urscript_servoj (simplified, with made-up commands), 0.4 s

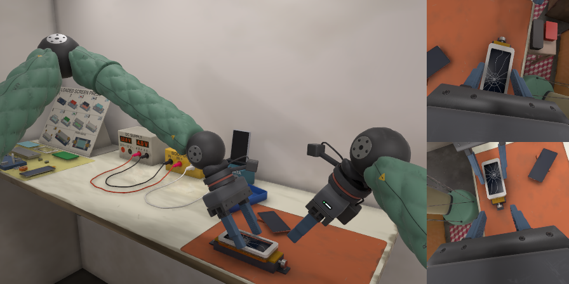R joints 78 37 -60 107 -70 88 -40, 696 -24 967, -21 53 -82, 93 37 0, 53. L joints -45 137 46 126 -67 31 -4, 652 86 910, 20 -51 -83, -93 -37 0, 58. Torso joints 466. Camera 234 -439 1297, 51 82 -25, 85 -53 0
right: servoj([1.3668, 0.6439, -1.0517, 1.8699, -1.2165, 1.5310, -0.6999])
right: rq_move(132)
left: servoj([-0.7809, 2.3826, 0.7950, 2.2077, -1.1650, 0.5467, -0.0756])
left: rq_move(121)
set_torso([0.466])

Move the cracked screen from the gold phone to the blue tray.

right: servoj([1.3653, 0.6247, -1.0600, 1.8767, -1.2302, 1.5180, -0.6802])
left: servoj([-0.7327, 2.3088, 0.8205, 2.2184, -1.0981, 0.6296, -0.1355])
left: rq_move(144)
